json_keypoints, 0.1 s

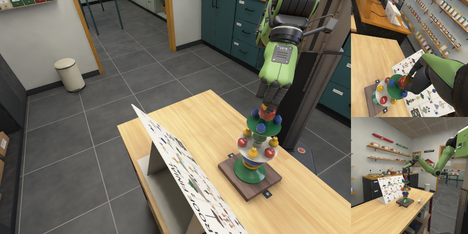R 552 -210 1083, -1 -7 -100, 100 -9 0, 11, tips 13 29 124, 16 65 125, 7 44 69, -10 41 61. Camera 975 -286 1403, -68 -28 -67, -31 95 -8
{"arm": {"points": [552.6, -201.8, 1202.7, 536.6, -208.6, 1082.9, 567.1, -211.5, 1082.9], "thumb": [12.9, 29.1, 124.1], "index": [15.8, 65.4, 125.5], "middle": [6.6, 44.1, 69.2], "ring": [-10.1, 40.6, 61.0]}}

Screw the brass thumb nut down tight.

{"arm": {"points": [550.8, -210.8, 1203.8, 541.6, -209.3, 1083.7, 561.2, -213.2, 1083.9], "thumb": [20.1, 68.6, 105.1], "index": [22.8, 25.9, 103.9], "middle": [6.6, 44.1, 67.1], "ring": [-10.1, 40.6, 58.8]}}
